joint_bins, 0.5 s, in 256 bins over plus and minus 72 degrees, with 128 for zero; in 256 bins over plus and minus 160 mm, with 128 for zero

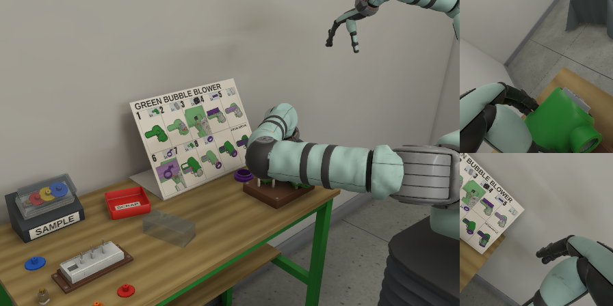R joints 141 52 -91 82 -111 99 -151, 551 -71 431, 0 0 -100, 100 0 0, 81, tips 13 -10 103, 18 89 104, 3 90 105. L joints 82 47 -67 85 119 -70 -17, 551 62 73, 3 7 -100, -8 99 7, 55, tips 13 -4 104, 18 -69 105, 3 -73 105. Torso joints 189. Base. Camera -264 932 674, 72 -54 -43, -59 -81 2

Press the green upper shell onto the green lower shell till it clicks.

128 128 128 127 128 128 128 255 128 128 128 128 128 128 128 128 128 127 127 128 127 127 129 127 126 127 128 128 128 128 128 128 128 128 128 128 128 128
